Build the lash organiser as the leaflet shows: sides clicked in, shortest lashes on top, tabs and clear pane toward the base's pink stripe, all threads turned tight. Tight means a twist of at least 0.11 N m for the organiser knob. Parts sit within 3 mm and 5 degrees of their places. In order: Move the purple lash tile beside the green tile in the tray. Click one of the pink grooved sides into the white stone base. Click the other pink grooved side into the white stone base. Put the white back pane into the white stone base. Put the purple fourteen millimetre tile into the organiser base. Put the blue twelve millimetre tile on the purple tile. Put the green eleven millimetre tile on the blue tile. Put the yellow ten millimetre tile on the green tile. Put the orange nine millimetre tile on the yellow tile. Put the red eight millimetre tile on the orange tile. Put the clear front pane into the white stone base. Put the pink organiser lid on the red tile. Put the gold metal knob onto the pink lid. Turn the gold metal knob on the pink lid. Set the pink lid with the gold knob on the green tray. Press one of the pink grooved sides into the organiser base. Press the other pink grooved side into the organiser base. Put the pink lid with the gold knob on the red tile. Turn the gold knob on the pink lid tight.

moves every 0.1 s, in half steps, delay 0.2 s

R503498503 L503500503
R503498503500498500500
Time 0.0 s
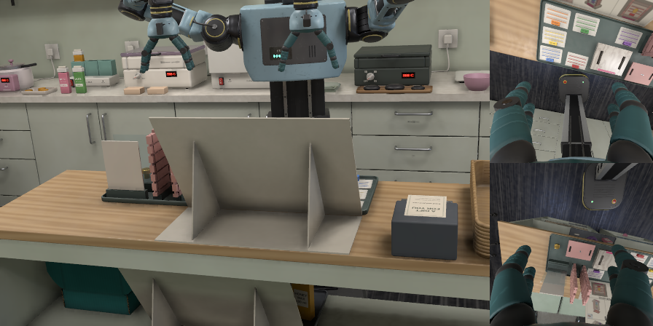C518 R438573690500600500600500491112t519434631i519566631m481566631r481434631e410532760 L532571642500600500400500509112t519566631i519434631m481434631r481566631e599528678

R501500502499492498500
R499504503497480493500 L503498501
R498508501495466487500
R502512499493448483500
R507514495488430481500e482556494
R517518489484412478500e480568482
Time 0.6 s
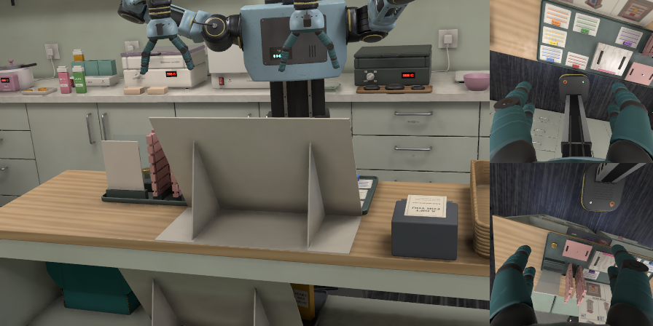C518 R438574690505600498600495505112t519434631i519566631m481566631r481434631e408537761 L532571642500600500400500509112t519566631i519434631m481434631r481566631e598528678

R529518481479394476500e479576470
R541518474474378478500e481576449
R556514468467366483500e487570432
R569508463463354489500e493562416
R580502462462346496500e500540402 Le497496499
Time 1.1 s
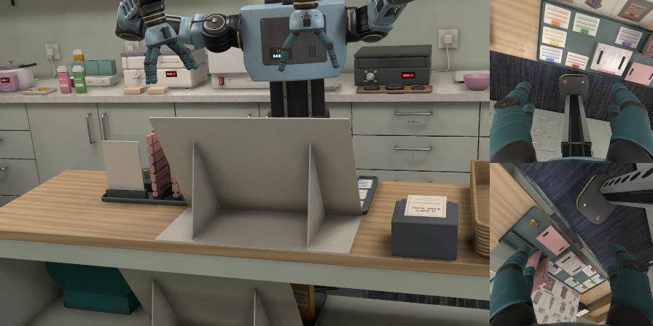C518 R443577686525597496568486572112t519434631i519566631m481566631r481434631e405552754 L532571642500600500400500509112t519566631i519434631m481434631r481566631e599528678

R584494463461342501500e509516397 Le496496500
R581488466461344510500e516490398 Le496500502
R577484472464350517500e523474404
R567482479468360522500e527458415
R554482484476374525500e529446429
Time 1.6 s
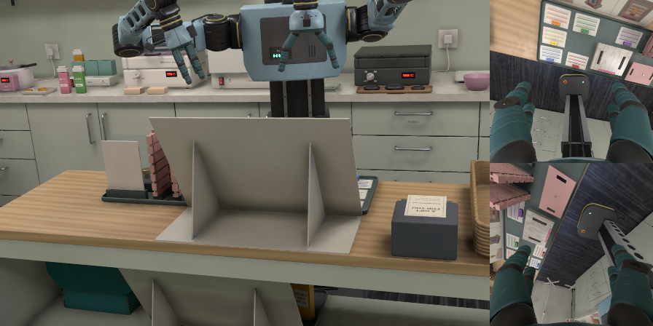C518 R460577677527596501461510591112t519434631i519566631m481566631r481434631e406556732 L532571642500600500400500509112t519566631i519434631m481434631r481566631e599527678

R540482488480390526500e530440446
R528482490487408525500e528444458
R518484492490428522500e524452470
R513488495494450518500e519464479
R508492499496472510500e512478488
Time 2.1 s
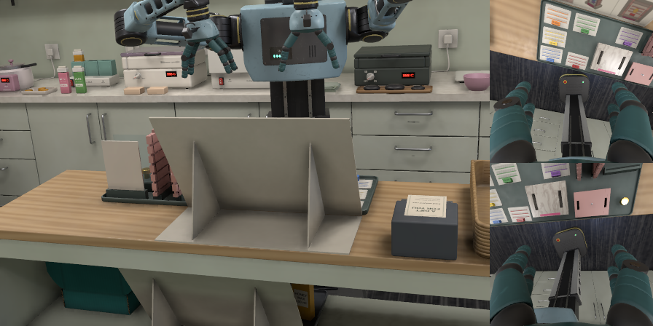C518 R469574674507600501404506527112t519434631i519566631m481566631r481434631e412544720 L532571642500600500400500509112t519566631i519434631m481434631r481566631e598527678

R504496500498488505500e506492493
hold
hold
hold
hold
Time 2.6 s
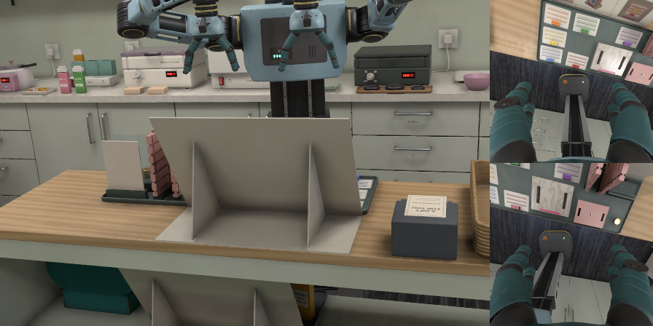C518 R470573673500600500400500509112t519434631i519566631m481566631r481434631e414541719 L532571642500600500400500509112t519566631i519434631m481434631r481566631e598527678

hold
R504498505
hold
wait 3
B505498493
B515494479
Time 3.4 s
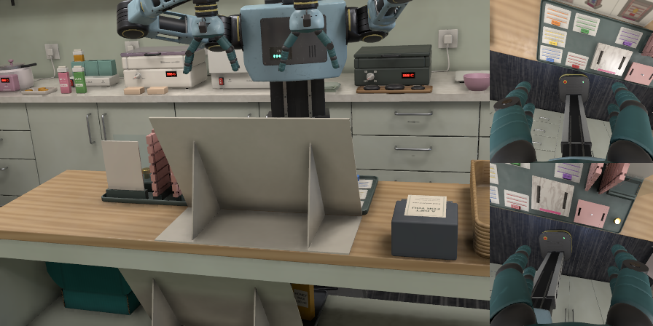C518 R470573673500600500400500509112t519434631i519566631m481566631r481434631e414541719 L532571642500600500400500509112t519566631i519434631m481434631r481566631e598527678

B528488462
B537484449
R490504494 B541482444
B538483447
B530487458
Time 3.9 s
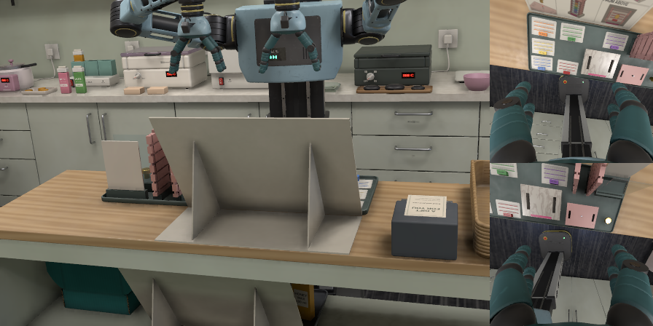C518 R454573669500600500402500521112t519434631i519566631m481566631r481434631e401541722 L512571631500600500402500521112t519566631i519434631m481434631r481566631e578527656

B518492474
hold
hold
hold
hold
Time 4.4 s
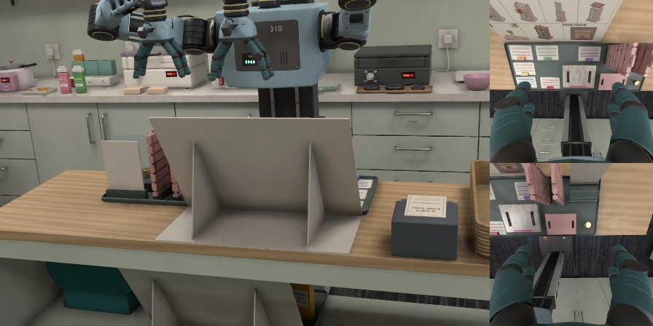C518 R438573669500600500405500531112t519434631i519566631m481566631r481434631e393541726 L491570624500600500405500531112t519566631i519434631m481434631r481566631e565527645

hold
hold
hold
hold
hold
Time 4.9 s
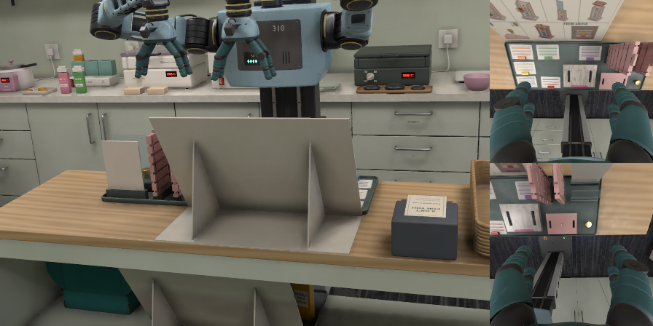C518 R438573668500600500405500531112t519434631i519566631m481566631r481434631e393541726 L491571624500600500405500531112t519566631i519434631m481434631r481566631e565527645

hold
hold
R490506483t500504500i500496500m500496500r500505500 L494516499t500495500i500505500m500505500r500495500
R482512464t500512500i500488500m500488500r500512500 L489536498t500488500i500512500m500512500r500488500
R469522439t500512500 L480558497t500488500i500512500m500512500r500488500
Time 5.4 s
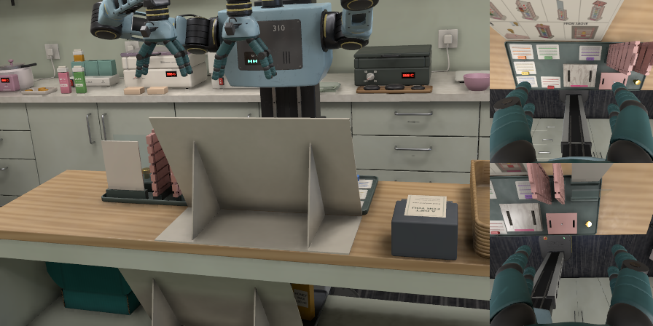C518 R438573668500600500405500531112t519434631i519566631m481566631r481434631e394541725 L492571624500600500405500531112t519566631i519434631m481434631r481566631e565527645

R458530420t500511500i500489500m500489500r500511500 L474576494t500489500i500511500m500511500r500489500
R449536404t500511500i500490500m500490500r500511500 L465592493t500489500i500511500m500511500r500489500
R443538396498498501500t500511500i500489500m500489500r500511500 L463606492t500489500i500511500m500511500r500489500
R445536399t500511500i500489500m500489500r500511500 L458614493t500489500i500511500m500511500r500489500
R451534410t500511500i500490500m500490500r500511500e524504448 L458618493t500489500i500511500m500511500r500489500
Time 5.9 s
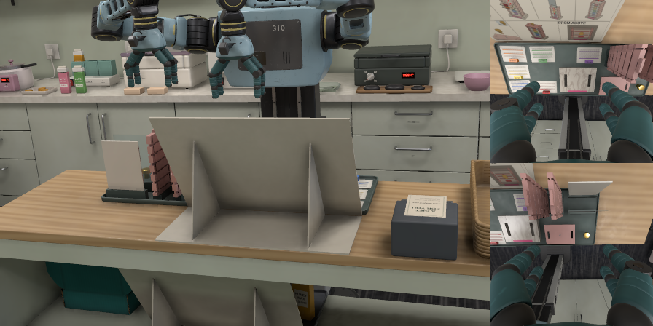C518 R430578653501600501405500531083t519452631i519550632m481550632r481450632e396544717 L486586622501600501405500531082t519548631i519450631m481450631r481550631e559535642

R462526429t500511500i500489500m500489500r500511500 L458618493t500489500i500511500m500511500r500489500
R472518447t500511500i500489500m500489500r500511500 L458616493t500490500i500511500m500511500r500489500
R484510470t500512500i500489500m500489500r500511500 L458614493t500495500i500505500m500505500r500495500
Rt500512500i500488500m500488500r500512500 L460610492497498502500t500496500i500505500m500505500r500495500
Rt500506499i500488499m500488499r500512499 L464598494t500497499i500504499m500504499r500496499
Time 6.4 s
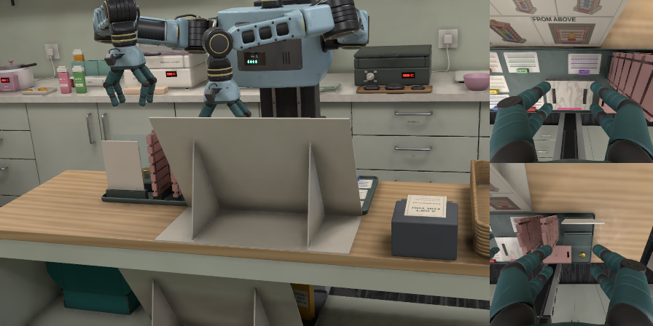C518 R420585636501600501405500530051t519468632i519535632m481535632r481466632e400544708 L476611620501600501405501531050t519532631i519466631m481466631r481535631e548548642

Rt500506499i500494499m500494499r500506499 L469584495t500491498i500513497m500513497r500487497
Rt500503500i500494500m500494500r500506500 L478566496t500496499i500505499m500505499r500495499
Rt500503500i500495499m500495499r500505499 L483550497t500502500i500500501m500500501r500500501
Rt500510497i500484495m500484495r500516495 L492528499i500496501m500496501r500504501
Rt500504499i500494499m500494499r500506499
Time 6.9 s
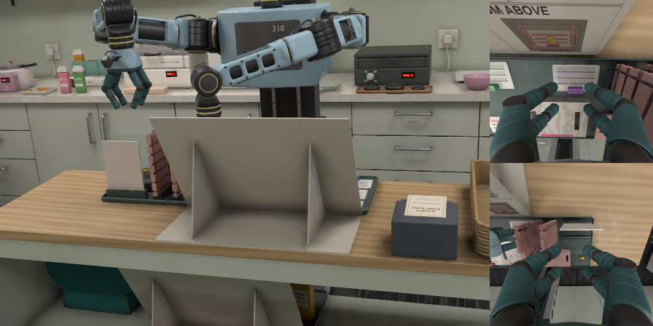C518 R419585635500600500405500530028t519479631i519523631m481523631r481478631e400544708 L469630619501600500405501530035t519525630i519474630m481474630r481526630e539559645

Rt500499501i500501501m500501501r500498501
Rt500495502
hold
hold
hold
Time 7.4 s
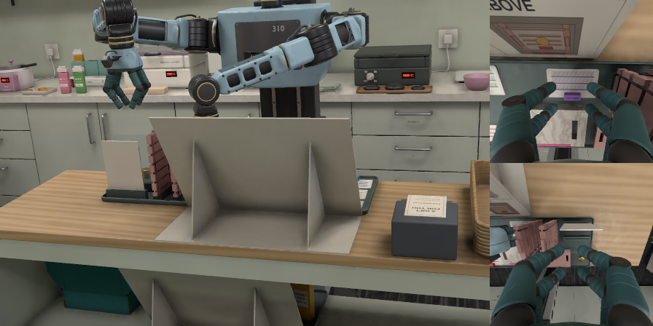C518 R419585635500600500405500530021t519481631i519518631m481518631r481482631e400544708 L468633618500600500405500530043t519530631i519471631m481471631r481529631e538560645

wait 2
L505498504
hold
L507498503
hold
L504498502
hold
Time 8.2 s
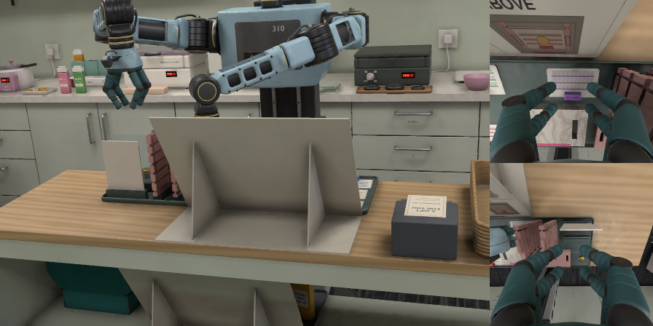C518 R419585635500600500405500530023t519480631i519520631m481520631r481480631e400545708 L468633619500600500405500530043t519530631i519471631m481471631r481529631e538559645

hold
L502514503
L502530503
L501542504
L499544506
L501536504
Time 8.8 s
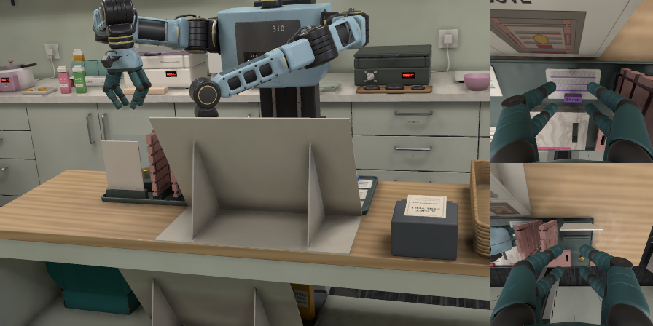C518 R419585635500600500405500530023t519480631i519520631m481520631r481480631e400545708 L468638619500600500405500530043t519530631i519471631m481471631r481529631e538562645

L501528504
L502514503501500502500
hold
L504500502
L504498502500500500500
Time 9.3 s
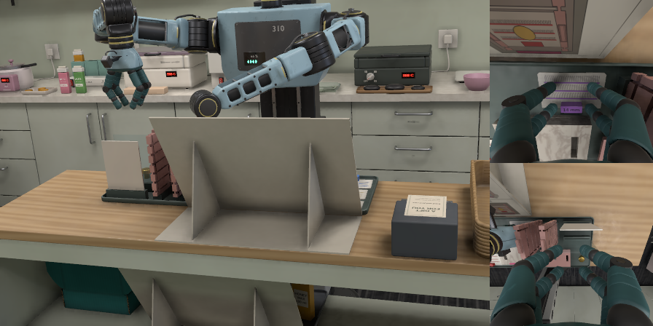C518 R419585635500600500405500530023t519480631i519520631m481520631r481480631e400544708 L467643619500600500405500530043t519530631i519471631m481471631r481529631e536565646

hold
Lt500496500i500505500m500505500r500495500
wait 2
Lt500496500i500505500m500505500r500495500
Lt500496500i500505500m500505500r500495500
Lt500496500i500505500m500505500
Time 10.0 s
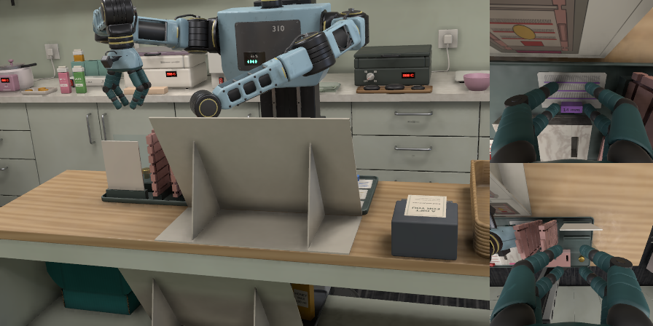C518 R419585635500600500405500530023t519480631i519520631m481520631r481480631e400545708 L468643619500600500405500530035t519526631i519475631m481475631r481525631e536565646

Lt500496500i500505500m500499500r500501500
Lt500496501i500505500m500499500r500501500
Lt500496500i500505500
Lt500496500i500505500
Lt500495500i500505500
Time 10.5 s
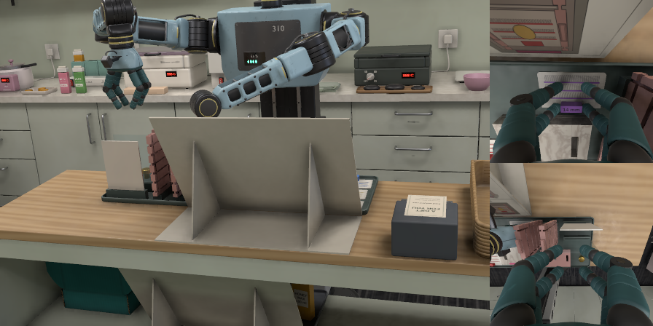C518 R419585635500600500405500530023t519480631i519520631m481520631r481480631e400545708 L468643619500600500405500530020t519519631i519483631m481475631r481525631e536565646

Li500505500
Lt500496500i500505500
Lt500495500i500505500
Lt500495500i500505500
Lt500495500i500505500
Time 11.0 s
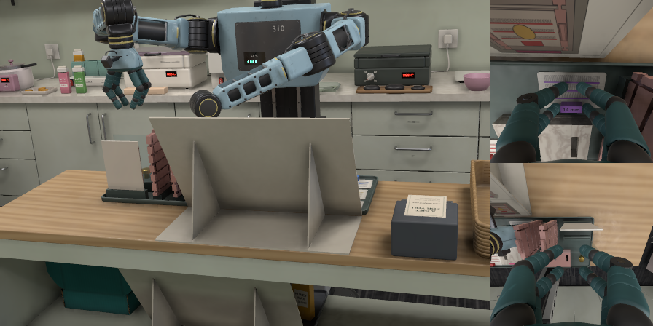C518 R419585635500600500405500530023t519480631i519520631m481520631r481480631e400545708 L468643619500600500405500530009t519514631i519489631m481475631r481525631e536565646

Lt500495500i500505500
Lt500495500
Lt500498499i500503499m500505499r500495499
Lt500491495i500515492m500517495r500483495
Lt500497498i500507497m500509498r500491498
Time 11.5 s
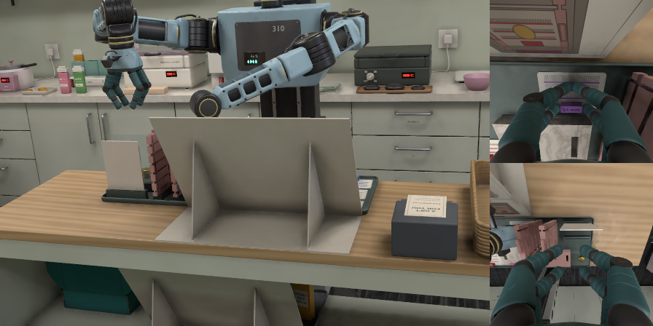C518 R419585635500600500405500530023t519480631i519520631m481520631r481480631e400545708 L468643619500600500405500530000t519507631i519494631m481476631r481524631e536565646

Lt500499499i500504498m500505499r500495499
hold
Lt500499499i500503498
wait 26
L503496500
L503480500
L507460503
L522446504e526456484
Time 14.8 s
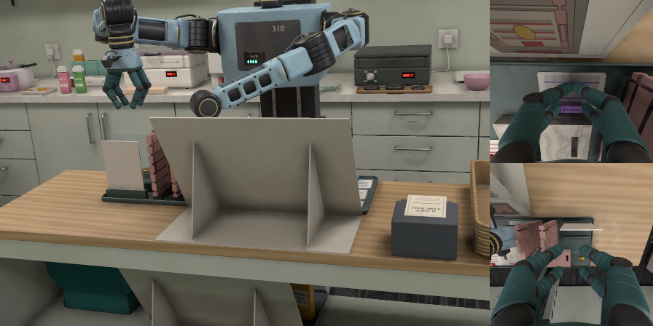C518 R419585635500600500405500530023t519480631i519520631m481520631r481480631e400545708 L467642619500600500405500530000t519508630i519495630m481477631r481523631e536565646

L545444505e551452476
L580462505e579454466
L607480505
L625492507
L631498508
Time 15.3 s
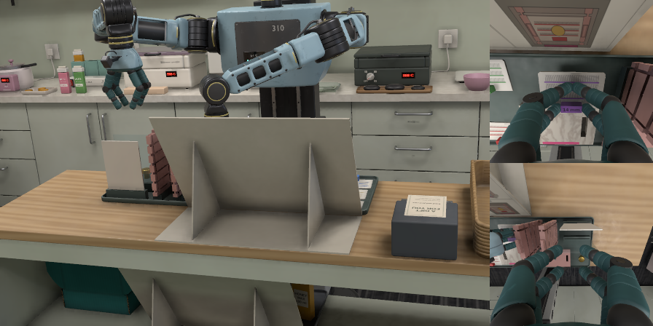C518 R419585635500600500405500530023t519480631i519520631m481520631r481480631e400544708 L481633620499600500405500530000t519508630i519495630m481477631r481523631e550555640

L632500509
L629500509
L619500508
L605500509
L582508505
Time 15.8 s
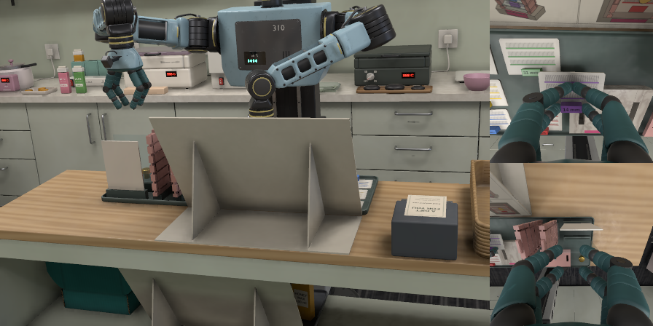C518 R419585635500600500405500530023t519480631i519520631m481520631r481480631e400544708 L505633621499600500405499530000t519508630i519495630m481477631r481523631e576550638

L560518504
L534530503
L517540503
L505542504
L502540503
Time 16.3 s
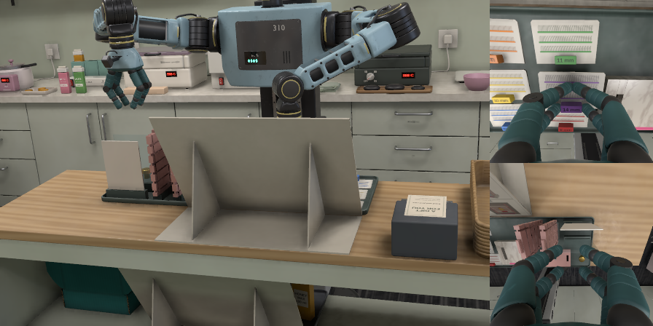C518 R420585635500600500405500530023t519480631i519520631m481520631r481480631e400544708 L517637621500600500405499530000t519508630i519495630m481477631r481523631e586552639

L501528502
hold
hold
hold
hold
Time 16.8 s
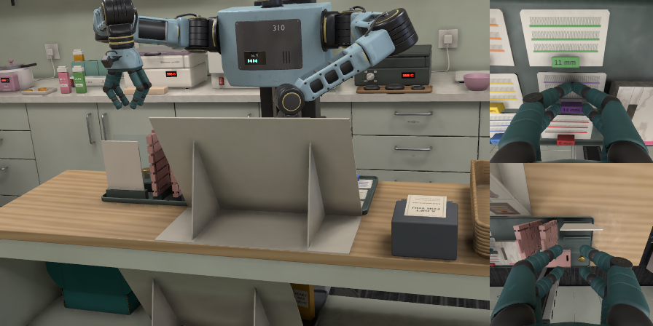C518 R419585635500600500405500530023t519480631i519520631m481520631r481480631e400544708 L517643622500600501405500530000t519508630i519495630m481477631r481523631e585554639

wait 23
R518504497 Lt500499500i500501499m500504499r500496499
R536510492 Lt500509501i500491501m500500499r500500499
R557518484 Lt500518501i500480501m500495500r500505500
R570522482 L501496502t500520501i500477501m500494500r500506500
R583526478 L501480502t500515500m500494500r500506500
R590528478 L503464500500498500500m500497500r500503500e505476504
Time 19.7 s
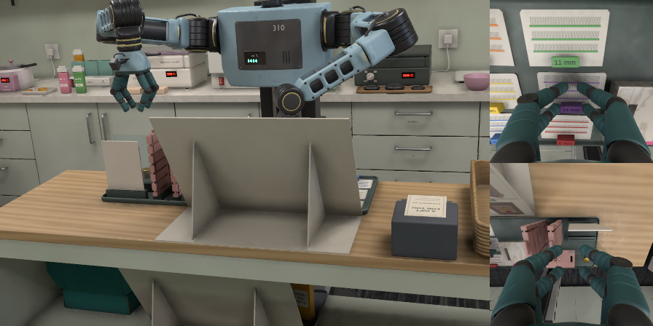C518 R427588632500600500405500530023t519480631i519520631m481520631r481480631e402545704 L517643622500600500405500530026t519522631i519480631m481474631r481527631e585554639

R587528477 L508458501500490500500e511476505
R578524481 L516460501500478500500e513480505
R563520485 L522468499500466500500e519488506
R548516488 L526478499500458500500e523488508
R528508495 L529484499500454500500
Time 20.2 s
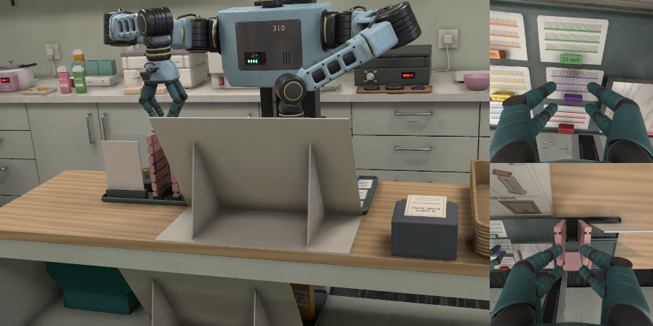C518 R445594627499600500405499530023t519480631i519520631m481520631r481480631e409546695 L519635621500600500402500520043t519530631i519470631m481471631r481530631e588550640

R513502498 L529484499502452499500t500499500
L530484498502452499500
L530484498500452497500
L530486498499452498500
L530486498500450500500
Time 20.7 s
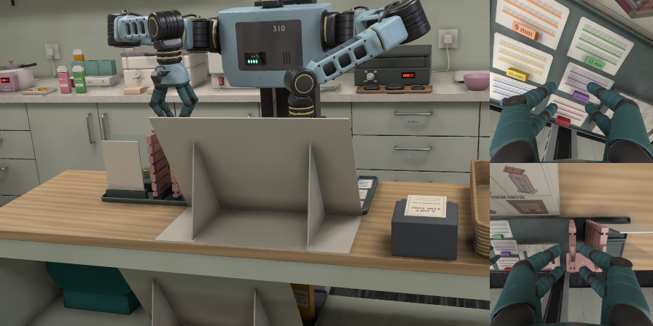C518 R448595626500600500405500530023t519480631i519520631m481520631r481480631e411546693 L526631620500600500402500480043t519529631i519470631m481471631r481530631e594548642

L530486498500450500500
L530486498500452500500
L530486498500452500500
L529486499500452500500
L529484499502452499500
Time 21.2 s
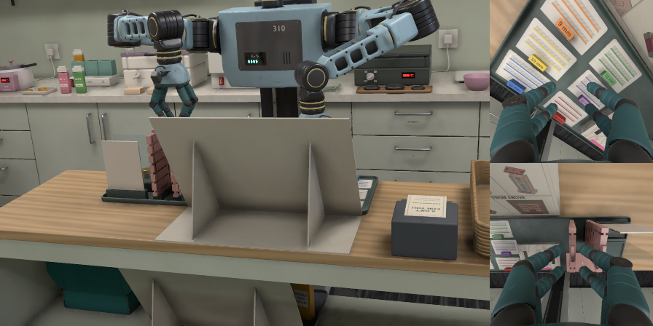C518 R448595626500600500405500530023t519480631i519520631m481520631r481480631e411547693 L532629619499600500414500449043t519529631i519470631m481471631r481530631e600548645

L530484498500452497500e518490512
L530484498500452497500
L529486499500450500500
L529486499500452500500
L529486499500452500500
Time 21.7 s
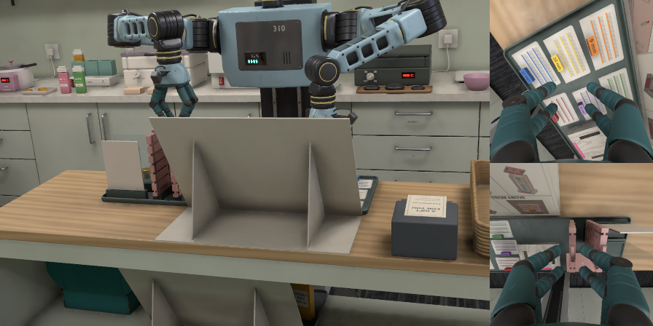C518 R448595626500600500405500530023t519480631i519520631m481520631r481480631e411546693 L539626619500600500438500422043t519529631i519470631m481471631r481530631e605546648

L530484498500452500500
L528486497502454499500
L520490500502468499500
hold
L503498500499494498500
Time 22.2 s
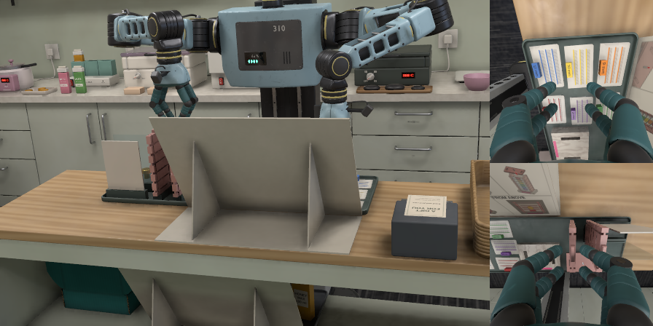C518 R448595626500600500405500530023t519480631i519520631m481520631r481480631e411546693 L545623618499600501469501405043t519529631i519470631m481471631r481530631e611547651

hold
hold
L500498503
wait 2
R498500504 L498498504
R495500503 L495498503
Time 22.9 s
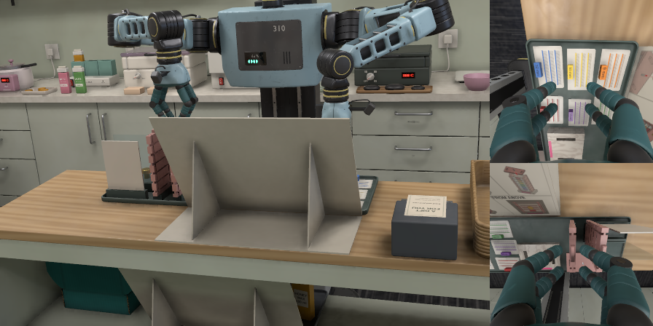C518 R448595626500600500405500530023t519480631i519520631m481520631r481480631e411546693 L545623618500600500470500405043t519529631i519470631m481471631r481530631e611546651

hold
hold
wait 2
R501516504
R501534504
R499546506
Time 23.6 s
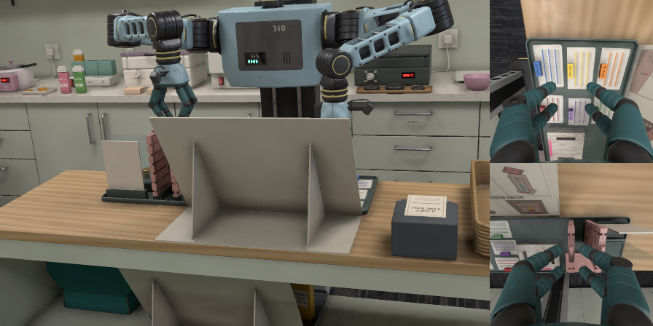C518 R448595626500600500405500530023t519480631i519520631m481520631r481480631e411547693 L545623618500600500470500405043t519529631i519470631m481471631r481530631e610546651

R499548506
R498540504
R499534506
R500520503
hold
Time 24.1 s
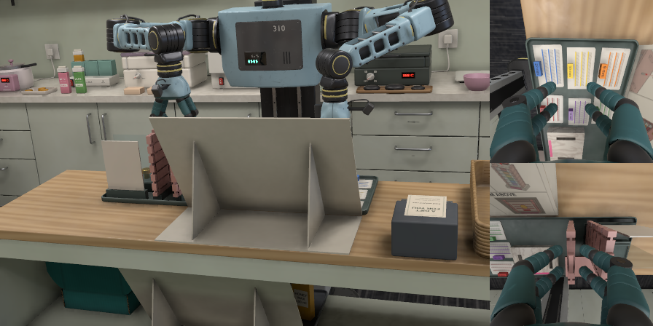C518 R448604627500600500405500530023t519480631i519520631m481520631r481480631e410551694 L545623618500600500470500405043t519529631i519470631m481471631r481530631e610546651

hold
hold
Rt500505500i500495500m500495500r500505500
hold
Rt500505500i500495500m500495500r500505500
Rt500505500i500495500m500495500r500505500
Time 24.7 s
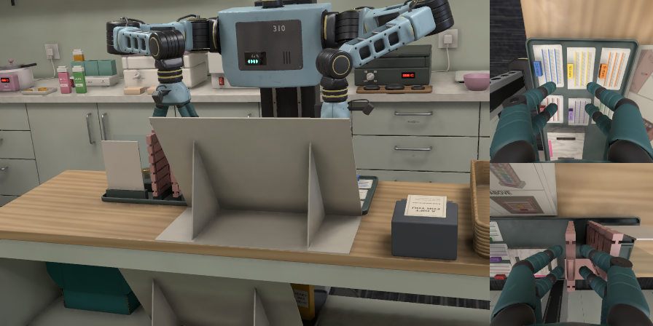C518 R448606627500600500405500530020t519482631i519518631m481518631r481482631e410551694 L545623618500600500470500405043t519529631i519470631m481471631r481530631e610546651

Rt500505500i500495500m500495500r500505500
Rt500505500i500495500m500495500r500505500
Rt500501500i500499500m500499500r500503500
Rt500512495i500482492m500482492r500517492
Rt500523486i500466478m500467478r500532479
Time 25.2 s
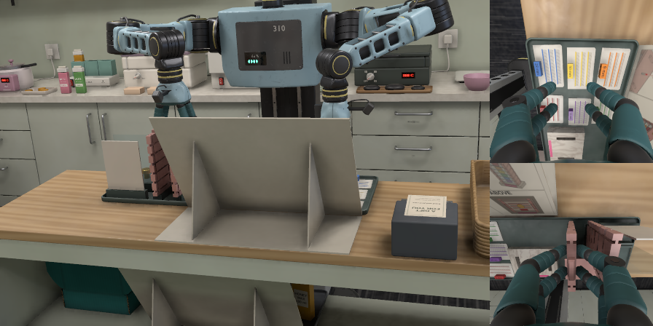C518 R448606627500600500405500530008t519488632i519513632m481512632r481488631e410551694 L545623618500600500470500405043t519529631i519470631m481471631r481530631e610546651

Rt500530479i500457465m500457465r500542466
R500494503t500529480i500458466m500459466r500540467
R501476504t500528482m500459467r500540468
R502456503
R518448504
R539452507
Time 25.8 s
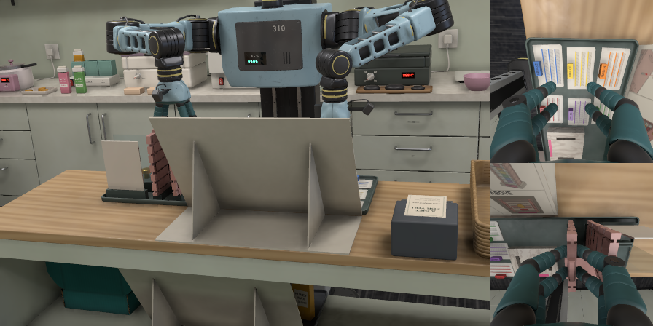C518 R448602627500600500405500530005t519490630i519511631m481511631r481490630e410550694 L545623618500600500470500405043t519529631i519470631m481471631r481530631e610546651

R573468512e531478475
R598480516
R619490523
R630496528
R634496530
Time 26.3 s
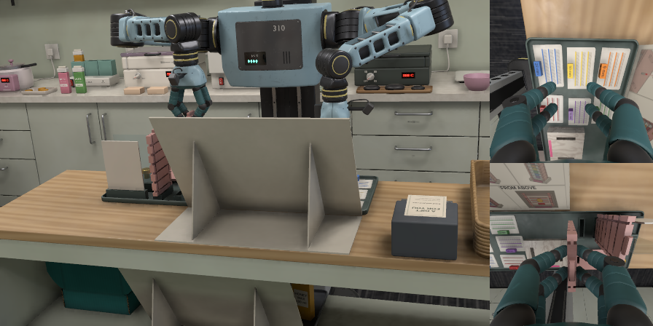C518 R466597629499600500405499530005t519490630i519511631m481511631r481490630e416546689 L545623618500600500470500405043t519529631i519470631m481471631r481530631e610546651

R632498531
R621500529
R609504528500498497500
R585506526
R562508522
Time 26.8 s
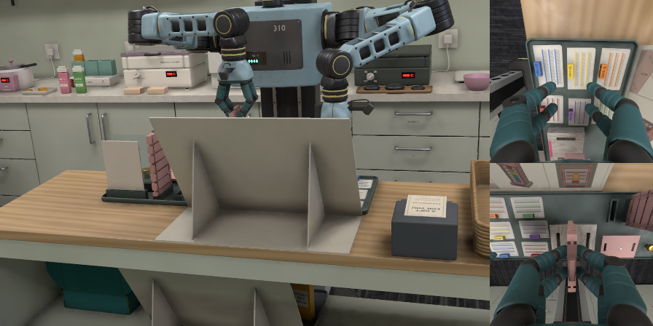C518 R491597634499600500405499530005t519490630i519511631m481511631r481490630e430545681 L545623618500600500470500405043t519529631i519470631m481471631r481530631e610546651

R536506516
hold
R503500505
hold
hold
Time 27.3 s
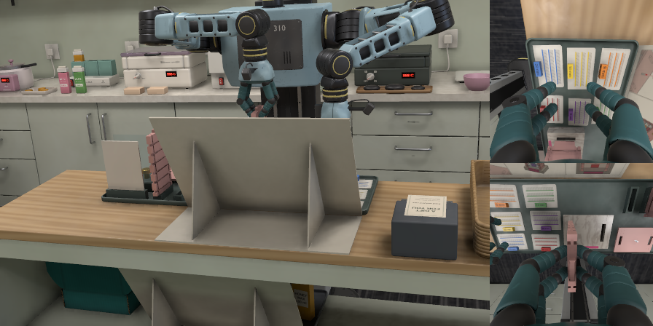C518 R499599637500600500404500530005t519490630i519511631m481511631r481490630e435545679 L545623618500600500470500405043t519529631i519470631m481471631r481530631e610546651

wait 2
R499502498501500504500
R499506496500502507500
R499508496
R500508500
R498510504
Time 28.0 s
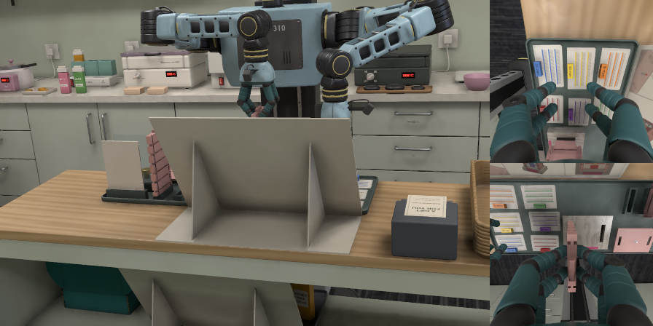C518 R500600636497600501405497530005t519490630i519511631m481511631r481490630e437545678 L545623618500600500470500405043t519529631i519470631m481471631r481530631e610546651

R498514504
R497516502500500500500
R498516501t500527483
hold
hold
